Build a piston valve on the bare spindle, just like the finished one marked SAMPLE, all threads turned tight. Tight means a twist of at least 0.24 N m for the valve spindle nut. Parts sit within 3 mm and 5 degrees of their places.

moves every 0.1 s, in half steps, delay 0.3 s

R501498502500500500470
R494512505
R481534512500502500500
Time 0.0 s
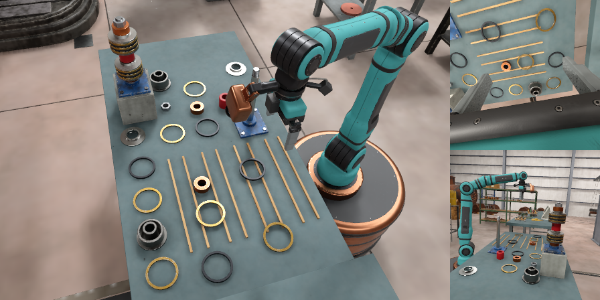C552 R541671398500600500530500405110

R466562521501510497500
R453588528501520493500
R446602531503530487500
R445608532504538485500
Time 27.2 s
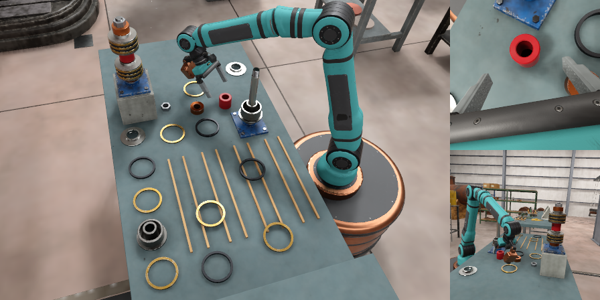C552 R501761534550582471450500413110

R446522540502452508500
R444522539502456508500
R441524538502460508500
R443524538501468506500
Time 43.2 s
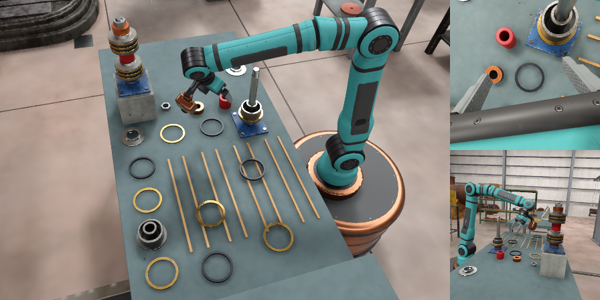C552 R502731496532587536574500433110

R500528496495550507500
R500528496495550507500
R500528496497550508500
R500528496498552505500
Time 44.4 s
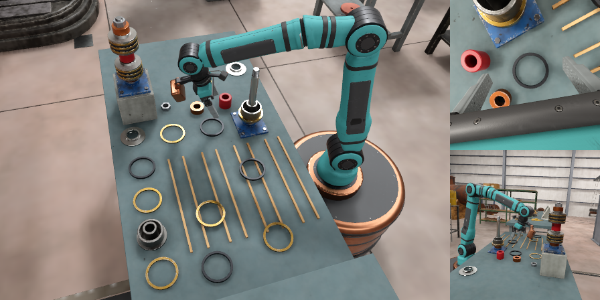C552 R501746494538593500499500400110

R497528495500550500500
R497526495500550500500
R497528495499550498500
R496528497499550498500
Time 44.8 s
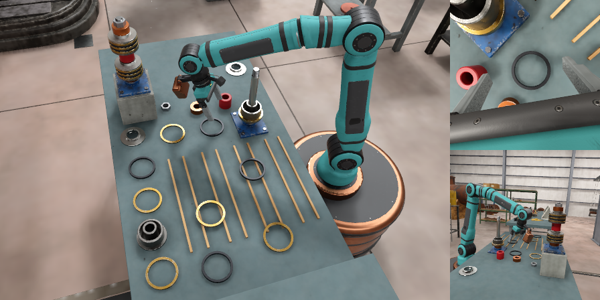C552 R500751494536593489471500404110

R496528497499550498500
R496530497500544500500
R496530497498540501500
R496534497498530501500
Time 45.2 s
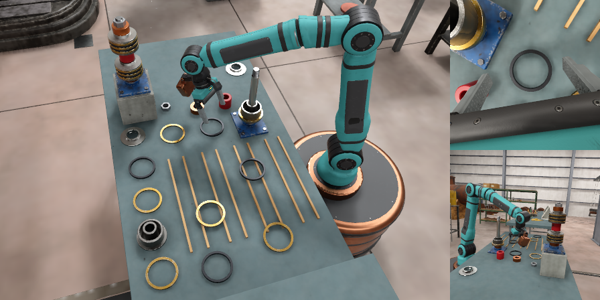C552 R500756493532592479445500416110

R497534499500522500500
R499526498500514500500
R500514500
hold
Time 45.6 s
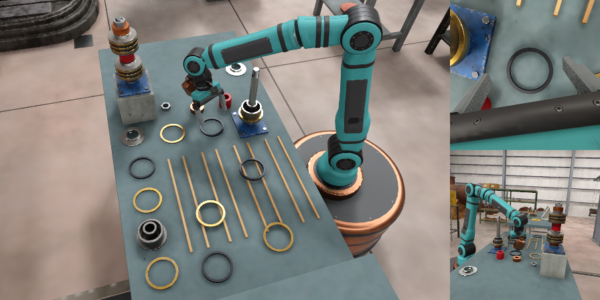C552 R499761493527592472428500431110

hold
hold
R500508500
R500520500
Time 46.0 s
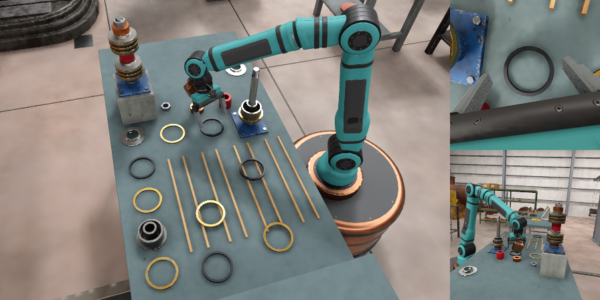C552 R498765493525592470424500436110

R499528498
R499532498
R502532499
R502532499
